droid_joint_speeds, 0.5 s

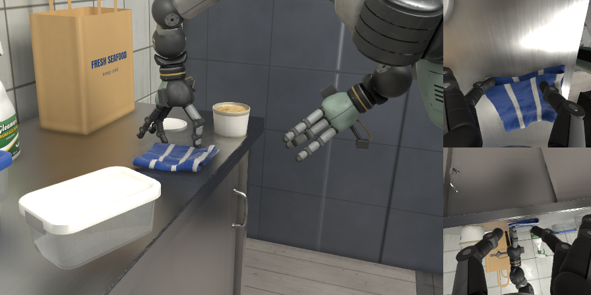R joints 58 0 -81 119 -62 -61 30, 330 261 72, 38 68 -63, -83 54 9, 50, tips 0 -34 145, 23 103 129, 0 33 147, -23 103 129. L joints 114 3 130 86 55 32 -137, 510 473 25, -10 -9 -99, -75 -65 13, 78, tips 0 49 145, 23 -103 129, 0 -47 147, -23 -103 129. Torso joints 734. Camera -587 735 423, 89 -30 -35, -31 -95 3

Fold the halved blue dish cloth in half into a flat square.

[0.00, 0.00, 0.00, 0.00, 0.00, 0.00, 0.00, 0.60, 0.000, 0.000, 0.000, 0.000, 0.000, 0.000, 0.000, 0.000, 0.000, 0.000, 0.000, 0.000, 0.00, 0.02, 0.00, -0.03, 0.01, 0.03, 0.01, 0.05, 0.000, 0.016, 0.000, 0.000, 0.000, 0.000, 0.000, -0.032, -0.005, 0.000, 0.000, 0.000, 0.000]
